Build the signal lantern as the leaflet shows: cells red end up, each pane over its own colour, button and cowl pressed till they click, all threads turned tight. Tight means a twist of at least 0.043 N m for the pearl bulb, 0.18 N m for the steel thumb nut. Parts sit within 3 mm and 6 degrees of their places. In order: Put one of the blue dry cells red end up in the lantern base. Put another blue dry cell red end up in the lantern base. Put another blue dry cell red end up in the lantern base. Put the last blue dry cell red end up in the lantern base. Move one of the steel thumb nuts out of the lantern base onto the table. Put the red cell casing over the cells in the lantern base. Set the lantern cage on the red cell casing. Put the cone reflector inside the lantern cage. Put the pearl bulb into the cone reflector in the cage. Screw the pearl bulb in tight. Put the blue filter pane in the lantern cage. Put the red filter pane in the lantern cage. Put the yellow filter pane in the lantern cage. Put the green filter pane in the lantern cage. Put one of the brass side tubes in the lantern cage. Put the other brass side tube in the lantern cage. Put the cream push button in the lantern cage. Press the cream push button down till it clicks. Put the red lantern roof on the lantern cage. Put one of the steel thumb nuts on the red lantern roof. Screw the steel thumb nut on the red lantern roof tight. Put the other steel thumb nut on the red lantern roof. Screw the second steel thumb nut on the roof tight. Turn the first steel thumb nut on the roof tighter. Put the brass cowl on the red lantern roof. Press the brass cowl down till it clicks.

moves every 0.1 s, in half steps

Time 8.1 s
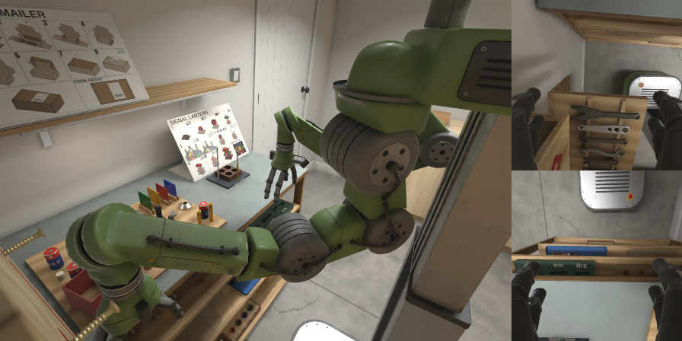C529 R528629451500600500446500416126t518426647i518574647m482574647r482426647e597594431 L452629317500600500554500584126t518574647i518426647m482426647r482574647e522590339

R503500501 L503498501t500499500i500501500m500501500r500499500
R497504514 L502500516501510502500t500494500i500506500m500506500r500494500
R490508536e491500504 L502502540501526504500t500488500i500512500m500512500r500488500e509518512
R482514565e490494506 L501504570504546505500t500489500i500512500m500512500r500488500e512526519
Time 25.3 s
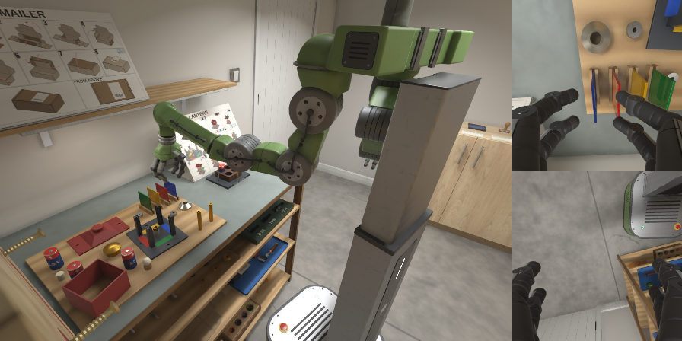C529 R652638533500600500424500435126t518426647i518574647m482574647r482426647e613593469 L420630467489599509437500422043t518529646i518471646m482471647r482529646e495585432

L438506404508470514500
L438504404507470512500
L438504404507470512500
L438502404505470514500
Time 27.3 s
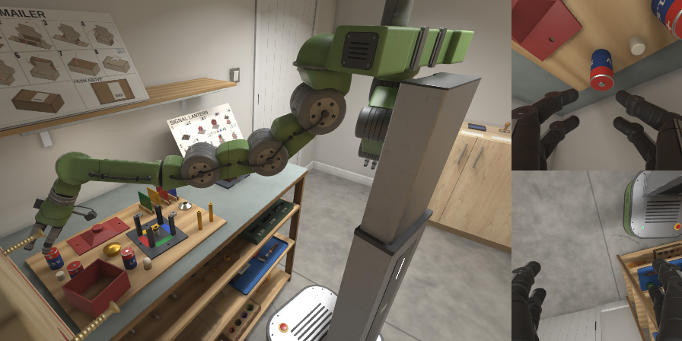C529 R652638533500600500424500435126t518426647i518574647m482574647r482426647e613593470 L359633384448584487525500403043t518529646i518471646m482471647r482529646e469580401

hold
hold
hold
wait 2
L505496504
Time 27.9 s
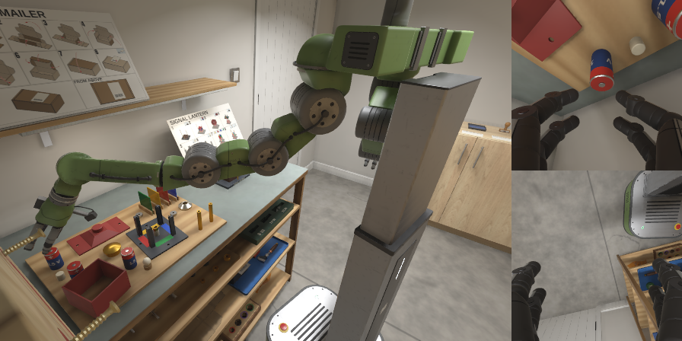C529 R652638533500600500424500435126t518426647i518574647m482574647r482426647e613593470 L359634384448584487524500403043t518529646i518471646m482471647r482529646e469581401

hold
hold
L503496500
hold
L502500499
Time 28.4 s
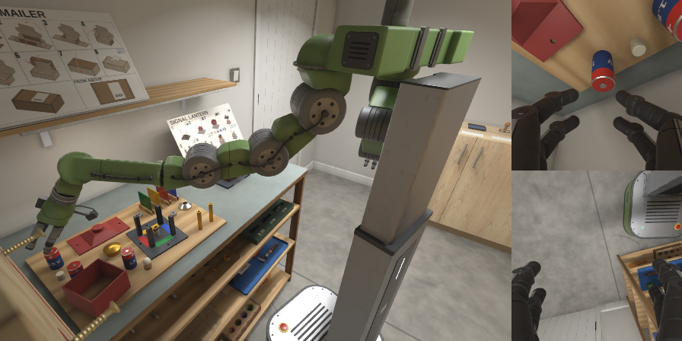C529 R652638533500600500424500435126t518426647i518574647m482574647r482426647e613593470 L360634385448584487524500403043t518529646i518471646m482471647r482529646e469581401

L498512491500498503500
L495526484
L497534487
L501528494
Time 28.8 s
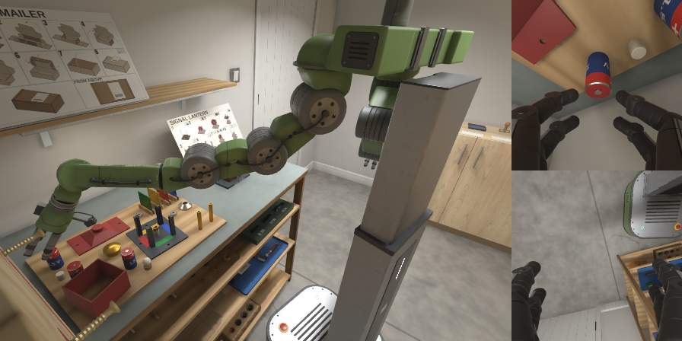C529 R652638533500600500424500435126t518426647i518574647m482574647r482426647e613593470 L358638382447584486525500403043t518529646i518471646m482471647r482529646e468581400

L504518499
hold
hold
hold
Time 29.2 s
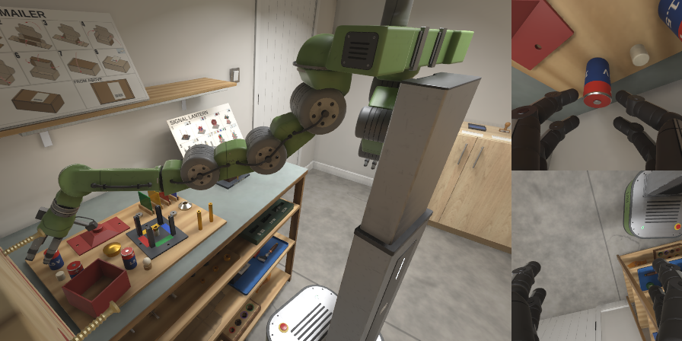C529 R652638533500600500424500435126t518426647i518574647m482574647r482426647e613593470 L358641382447584486525500403043t518529646i518471646m482471647r482529646e468582400

Lt500497500i500503500m500503500r500498500
Lt500495500i500505500m500505500r500496500
Lm500505500
Lt500495500i500505500m500505500r500496500
Lt500495500i500505500m500505500r500496500
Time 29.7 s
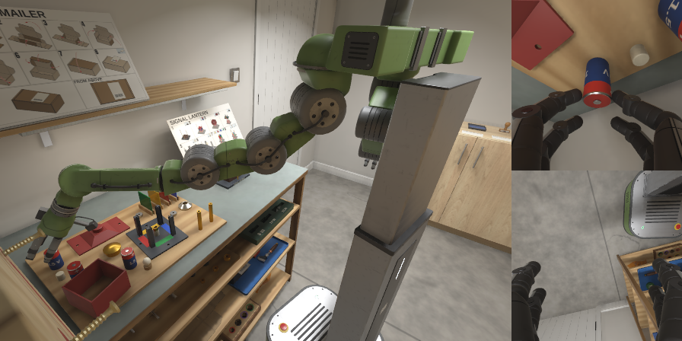C529 R652638533500600500424500435126t518426647i518574647m482574647r482426647e613593470 L358641382447584486525500403033t518524646i518476646m482476647r482525646e468582400

Lt500495500i500505500m500505500r500496500
Lt500501500i500499500m500505500r500496500
Li500499500m500505500r500496501
Lm500505500r500496501
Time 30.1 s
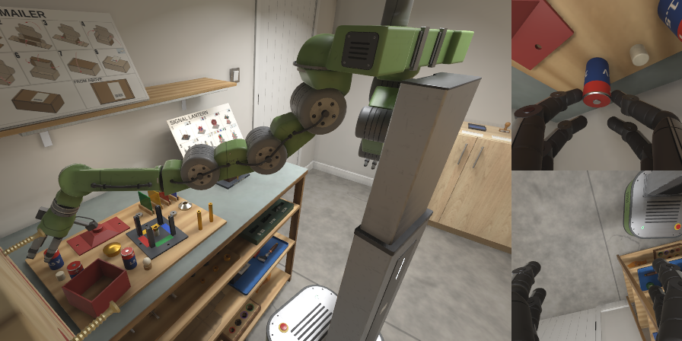C529 R652638533500600500424500435126t518426647i518574647m482574647r482426647e613593470 L358641382447584486525500403032t518524647i518476647m482481647r482521646e468582400

Lm500505500r500495500
Li500501500m500505500r500494500
Lm500505500r500494500
Lm500505500r500495500
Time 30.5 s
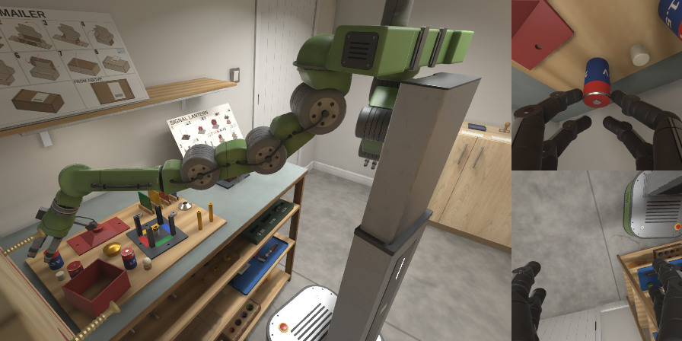C529 R652638533500600500424500435126t518426647i518574647m482574647r482426647e613593470 L358641382447584486525500403032t518524647i518476647m482487647r482515647e468582400

Lm500506500r500494500
Lm500506500r500494500
Lm500506500r500494500
Lr500494500
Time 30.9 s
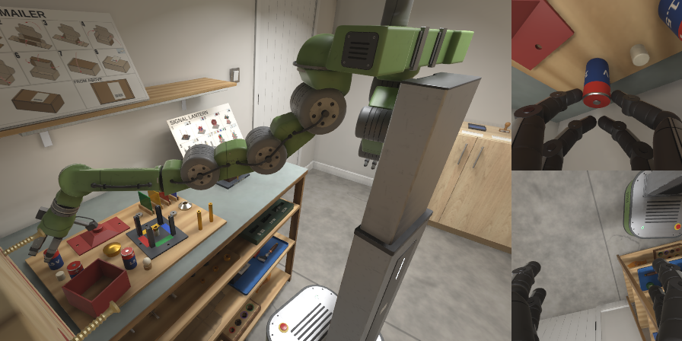C529 R652638533500600500424500435126t518426647i518574647m482574647r482426647e613593470 L358641382447584486525500403032t518524647i518476647m482493647r482509647e468582400

Lt500496499i500507498m500505497r500494497
Lt500489497i500516495m500513493r500487493
Lt500484494i500523491m500521487r500479487
Lt500484494i500523491m500521488r500479488
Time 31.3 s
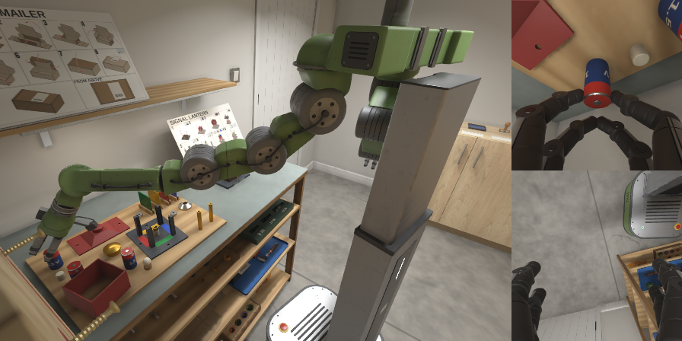C529 R652638533500600500424500435126t518426647i518574647m482574647r482426647e613593470 L358641382447584486525500403028t518522646i518479646m482495646r482506646e468582400

Lt500484494i500523491m500522488r500479488
hold
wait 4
L503494500
hold
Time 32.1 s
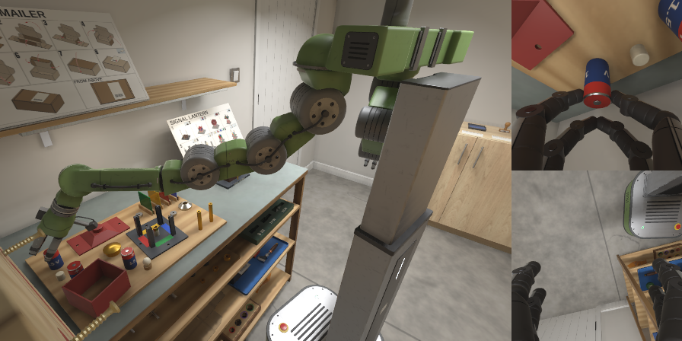C529 R652638533500600500424500435126t518426647i518574647m482574647r482426647e613593470 L358641382447584486525500403027t518522646i518479646m482496646r482506646e468582400

hold
hold
L504488499
L506480501
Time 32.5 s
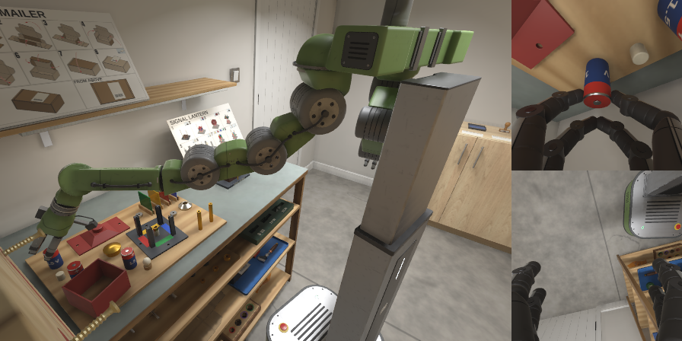C529 R652638533500600500424500435126t518426647i518574647m482574647r482426647e613593470 L358640382447583486525500403027t518522646i518479646m482496646r482506646e469582400

L514476512
L528476526
L549480548
L566482566
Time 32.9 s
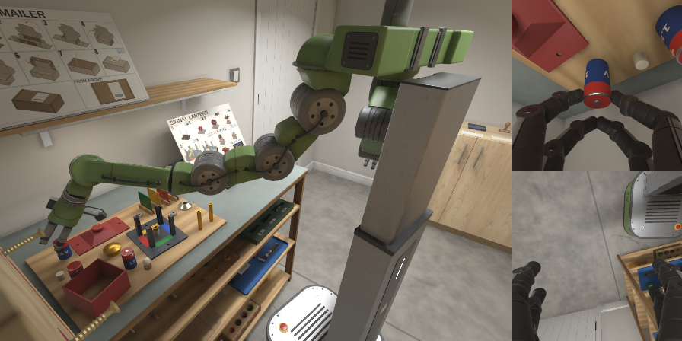C529 R652638533500600500424500435126t518426647i518574647m482574647r482426647e613593470 L365636389447583486525500403027t518522646i518479646m482496646r482506646e474587403

L578484579500500497500
L579482583
L580484585
L582486583
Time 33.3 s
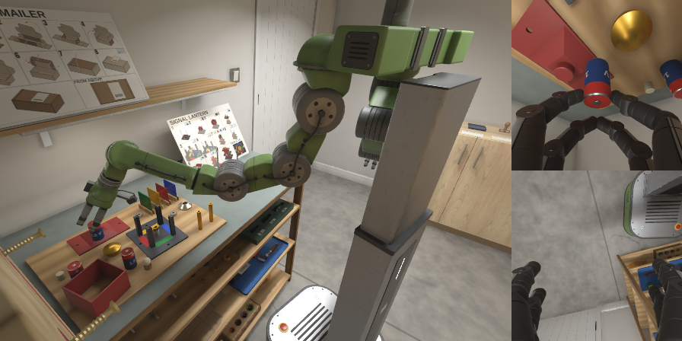C529 R652638533500600500424500435126t518426647i518574647m482574647r482426647e613593469 L381633406447584486525500403027t518522646i518479646m482496646r482506646e488597410

L582486583
L580486585
L580486585500500497500
L582486583
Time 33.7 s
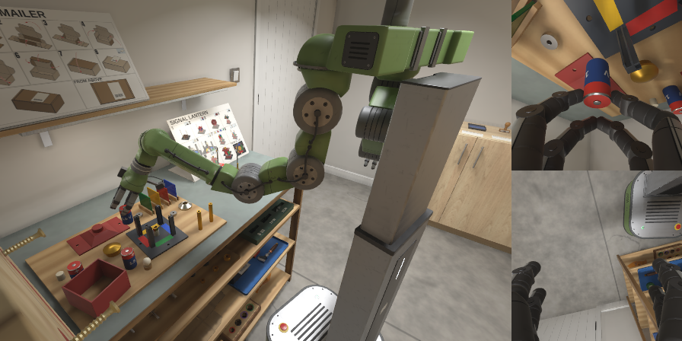C529 R652638533500600500424500435126t518426647i518574647m482574647r482426647e613593469 L397630423448584486525500403027t518522646i518479646m482496646r482506646e500603416

L582486583
L580486585500500497500
L580488585
L580488585502500496500
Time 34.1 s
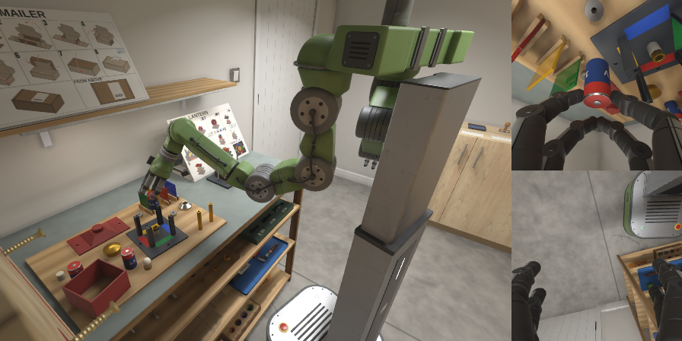C529 R652638533500600500424500435126t518426647i518574647m482574647r482426647e613593469 L414628440448585486525500403027t518522646i518479646m482496646r482506646e510605421

L581490582
L581490582
L581492582500500497500
L582492583
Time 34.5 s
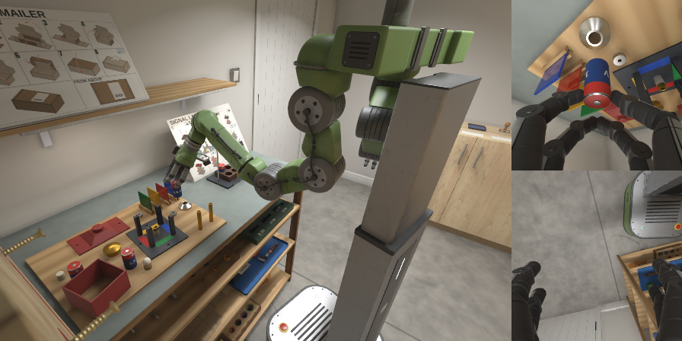C529 R652638533500600500424500435126t518426647i518574647m482574647r482426647e613593469 L430626457449585487525500403027t518522646i518479646m482496646r482506646e518606424

L584494582
L584494582
L584496579500500500500
L587498577500502500500
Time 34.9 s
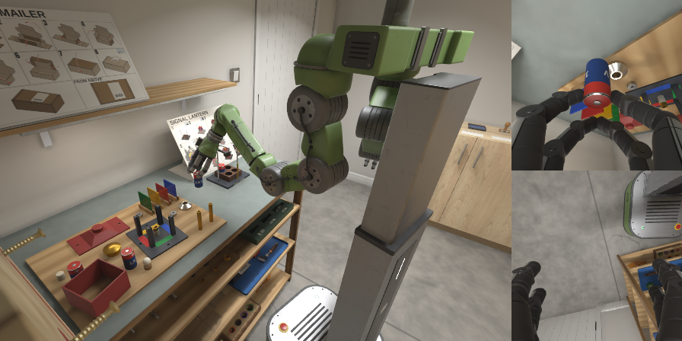C529 R652638533500600500424500435126t518426647i518574647m482574647r482426647e613593469 L447625473449585487525500403027t518522646i518479646m482496646r482506646e523605428

L587498574500504500500
L587500574500506503500
L584500576500506503500
L578502581500506503500
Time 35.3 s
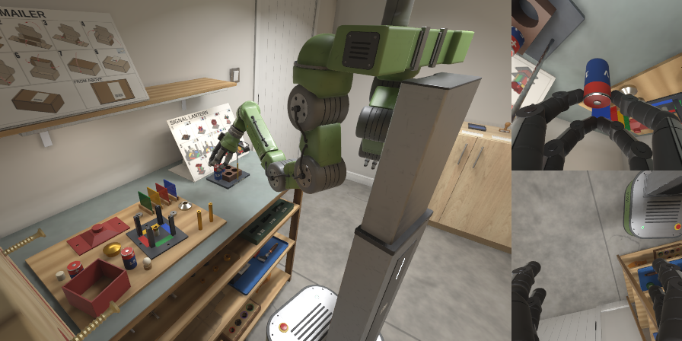C529 R652638533500600500424500435126t518426647i518574647m482574647r482426647e613593469 L465625489447584488522500402027t518522646i518479646m482496646r482506646e528605432

L559502586500506500500
L538502589500506500500
L517500588502506499500
L503502579
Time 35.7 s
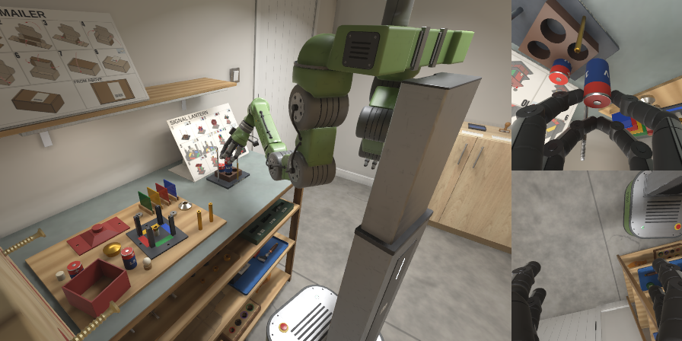C529 R652638533500600500424500435126t518426647i518574647m482574647r482426647e613593469 L472626508446584489518499402027t518522646i518479646m482496646r482506646e529602444

L496512554502504499500
L496520528
L496516508
hold
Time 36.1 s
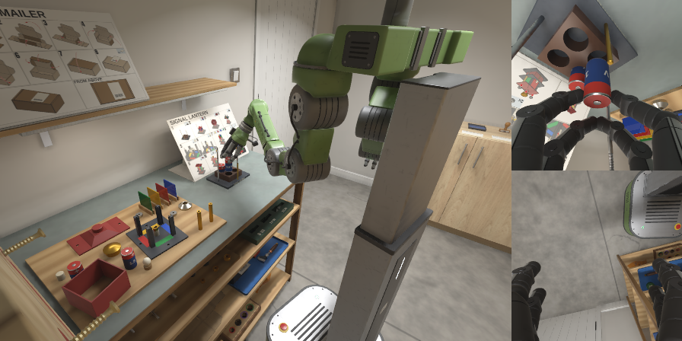C529 R652638533500600500424500435126t518426647i518574647m482574647r482426647e613593469 L471629514446584490517499401027t518522646i518479646m482496646r482506646e527601450

hold
hold
hold
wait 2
L498500494
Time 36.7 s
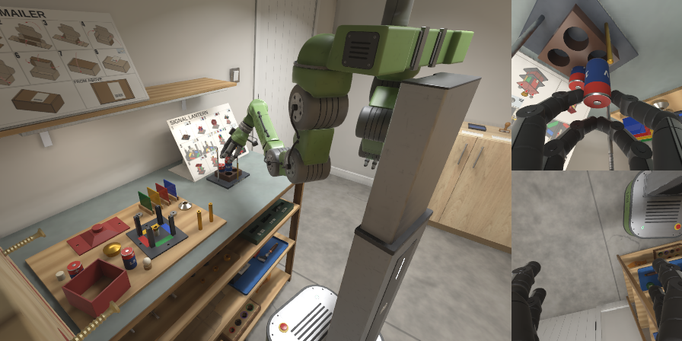C529 R652638533500600500424500435126t518426647i518574647m482574647r482426647e613593469 L471629514446584491517500401027t518522646i518479646m482496646r482506646e527601450

hold
L499500496
hold
hold
hold
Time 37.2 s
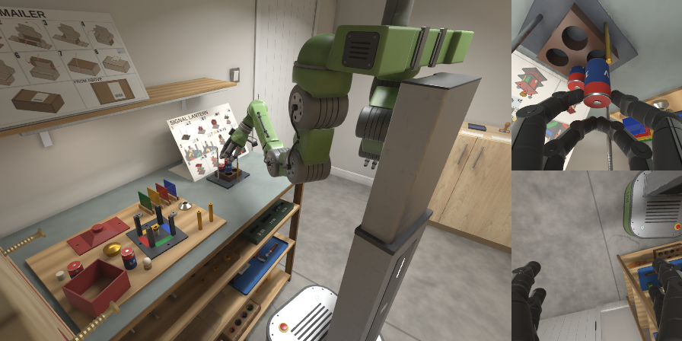C529 R652638533500600500424500435126t518426647i518574647m482574647r482426647e613593469 L471630513446584491517500401027t518522646i518479646m482496646r482506646e527602450

L502504499
L502508499500500503500
L502510499
L502510499500500503500
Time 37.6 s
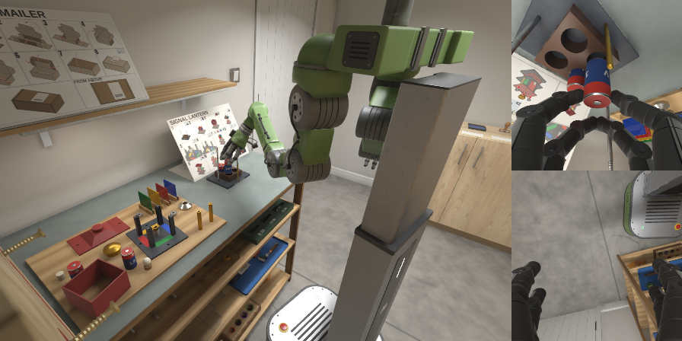C529 R652638533500600500424500435126t518426647i518574647m482574647r482426647e613593469 L471631514445583490517500401027t518522646i518479646m482496646r482506646e528602449

L503510498
L503510498
L502508499
L502508499
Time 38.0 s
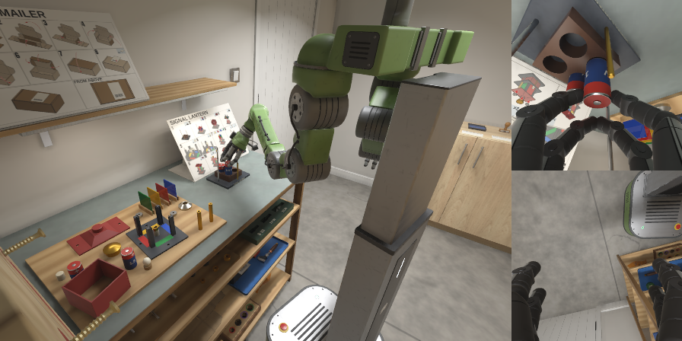C529 R652638533500600500424500435126t518426647i518574647m482574647r482426647e613593469 L471634514445583490517499401027t518522646i518479646m482496646r482506646e528603449

L500510497
L500510497
L500510497
L500510497
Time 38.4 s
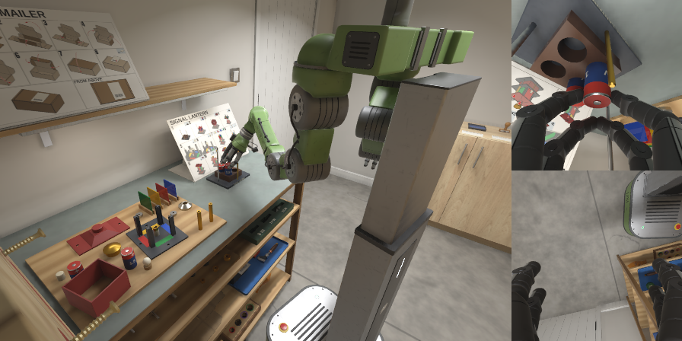C529 R652638533500600500424500435126t518426647i518574647m482574647r482426647e613593469 L471636514445583490517499401027t518522646i518479646m482496646r482506646e528604449

L500510497
L500510497
L500510497
L500510497
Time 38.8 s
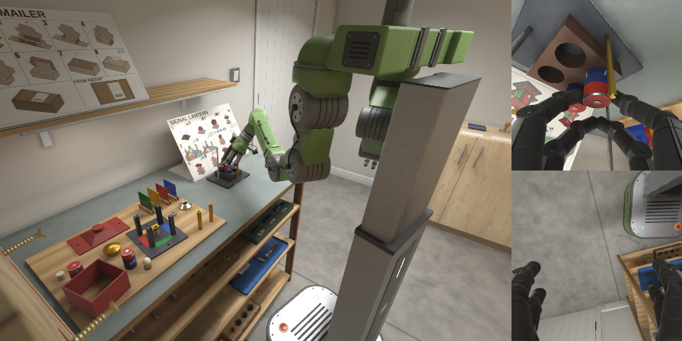C529 R652638533500600500424500435126t518426647i518574647m482574647r482426647e613593469 L471639514445583490517499401027t518522646i518479646m482496646r482506646e528605448

L500508497
L502506499
L502504499
hold
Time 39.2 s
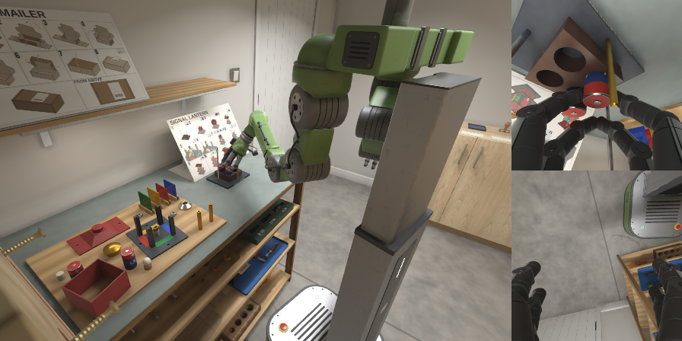C529 R652638533500600500424500435126t518426647i518574647m482574647r482426647e613593469 L471640514445583490517500401027t518522646i518479646m482496646r482506646e528606448

hold
L500496497t500485495i500521493m500519490r500481490
Lt500493498i500510497m500509496r500491496
Lt500501500i500500501m500500501r500501500
Li500499500m500499500
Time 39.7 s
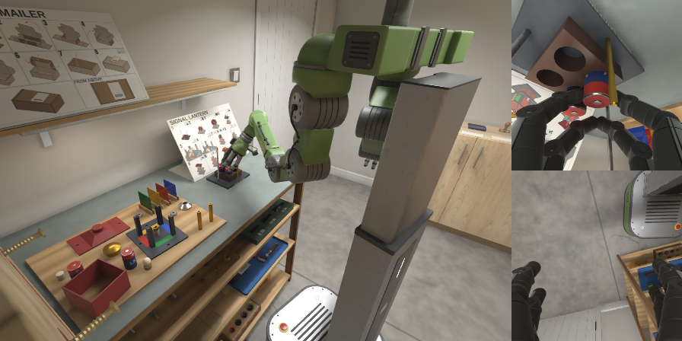C529 R652638533500600500424500435126t518426647i518574647m482574647r482426647e613593469 L471640514445583490517500401029t518522646i518478647m482495646r482507646e528606448

Lt500502500i500499500m500498500r500501500
Li500498499m500498499r500501499
Lt500504499i500497499m500497499r500503499
Lt500510500i500491500m500485500r500515500
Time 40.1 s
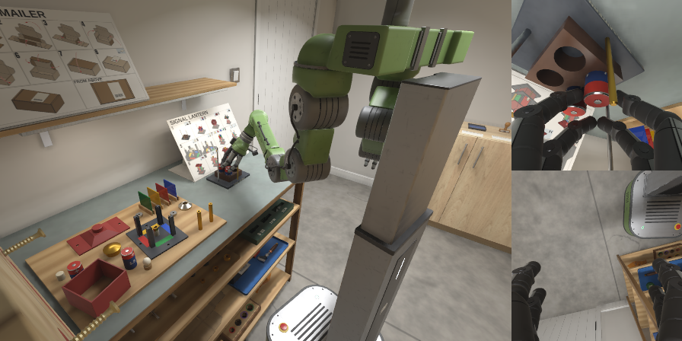C529 R652638533500600500424500435126t518426647i518574647m482574647r482426647e613593469 L471640514445583490517500401033t518525646i518476646m482493646r482509646e528606448

Li500492500m500479501r500520501
Lt500505501i500496500
Lt500499500i500501500
Lt500497500i500502500
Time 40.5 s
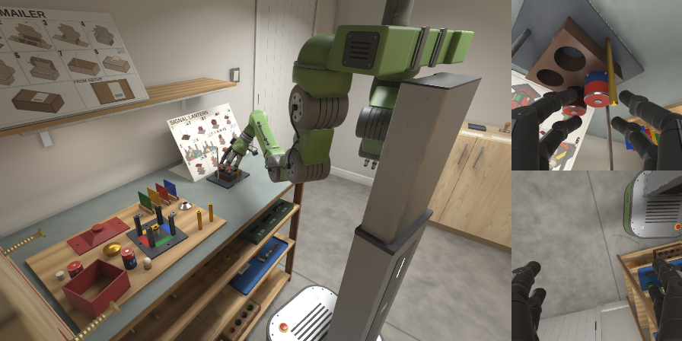C529 R652638533500600500424500435126t518426647i518574647m482574647r482426647e613593469 L471640514445583490517500401048t518533647i518470646m482473647r482527647e528606448

Lt500496500m500498500
hold
L499492498
L498482497
L490474490
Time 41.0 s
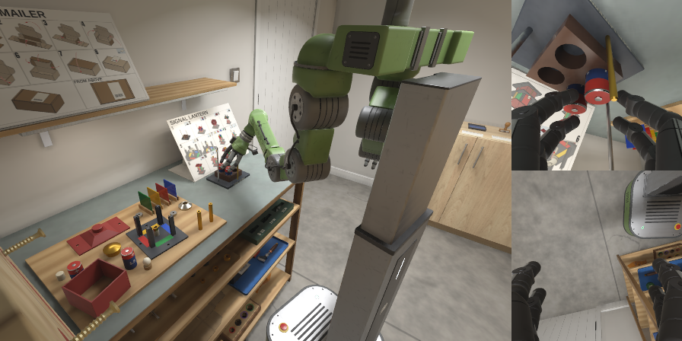C529 R652638533500600500424500435126t518426647i518574647m482574647r482426647e613593469 L471639514445583490517500401042t518529647i518471646m482471647r482529647e528606448

L477470480500498497500
L456464466501496492500
L435462454502494486500
L420464445503496485500
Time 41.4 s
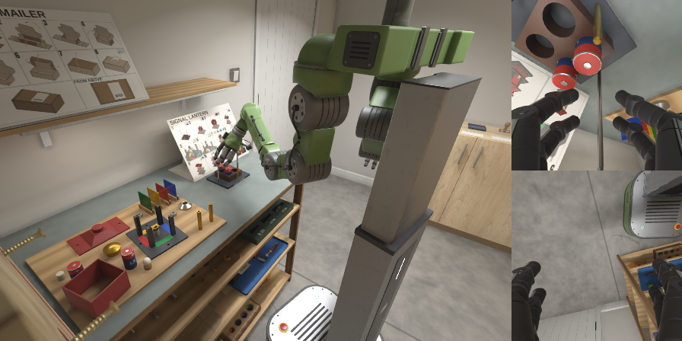C529 R652638533500600500424500435126t518426647i518574647m482574647r482426647e613593469 L463632508450586490519499402042t518529647i518471646m482471647r482529647e524603447

L414466440503498485500
L418474430503502488500
L425482419503504490500
L433490410501508492500
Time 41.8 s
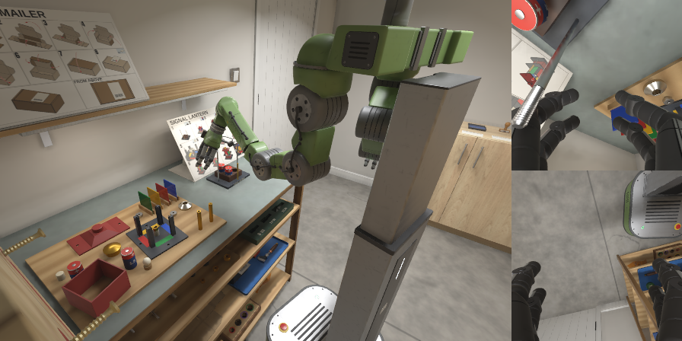C529 R652638533500600500424500435126t518426647i518574647m482574647r482426647e613593469 L446627494458590492518500402042t518529647i518471646m482471647r482529647e515601443

L441494407501508494500
L445500403500510497500
L447504402500510497500
L447504402499510496500e485502458
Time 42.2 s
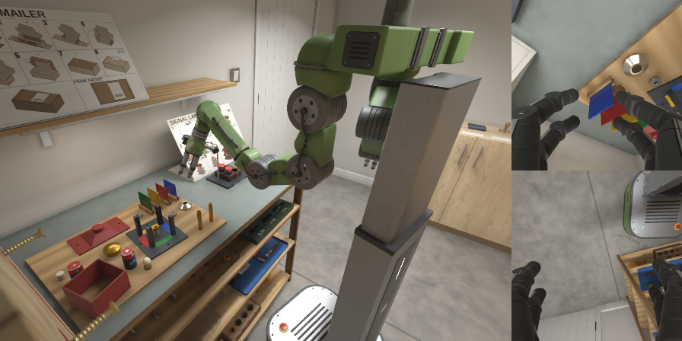C529 R652638533500600500424500435126t518426647i518574647m482574647r482426647e613593469 L434627475461592496511500401042t518529647i518471646m482471647r482529647e512603433

L447504402499510496500e485498461
L449502401500510497500e483500462
L451504401500510497500e482502463
L450504402500510497500e479496466
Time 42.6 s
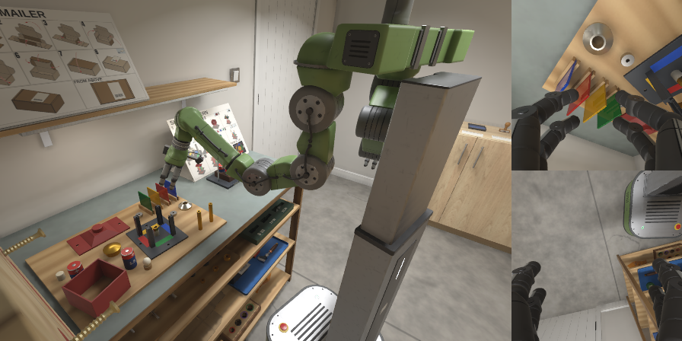C529 R652638533500600500424500435126t518426647i518574647m482574647r482426647e613593469 L423628455464593499503500400042t518529647i518471646m482471647r482529647e508603425

L450504402499510498500
L450504402499510498500
L451504401499510496500
L449502401499510496500
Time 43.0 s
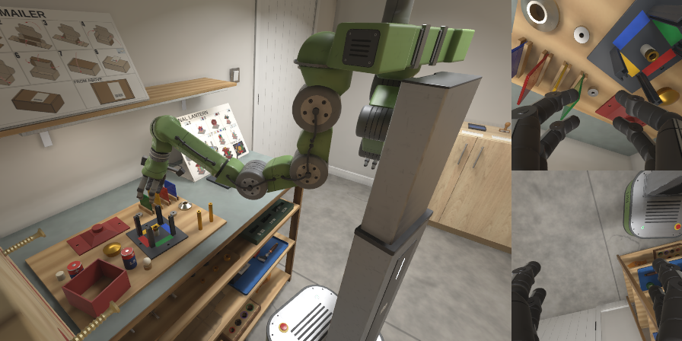C529 R652638533500600500424500435126t518426647i518574647m482574647r482426647e613593469 L412629435466594501496500400042t518529647i518471646m482471647r482529647e502601418

L451504401500510497500
L451502401499510498500
L451502401499510498500
L451500401499510498500
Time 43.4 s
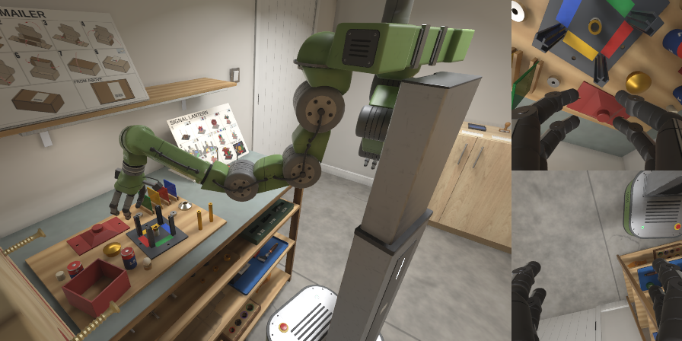C529 R652638533500600500424500435126t518426647i518574647m482574647r482426647e613593469 L402630415469595504488500401042t518529647i518471646m482471647r482529647e493597411

L451502401499510498500
L453502403499510498500
L451502404499510496500
L451502404498510497500
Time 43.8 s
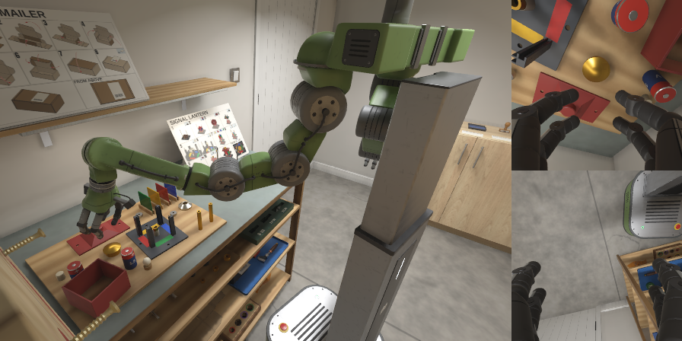C529 R652638533500600500424500435126t518426647i518574647m482574647r482426647e613593469 L391631395472596506481500402042t518529647i518471646m482471647r482529647e483590401

L451502404499510498500
L457502412499508498500
L464500424499506498500
L477506450498504501500
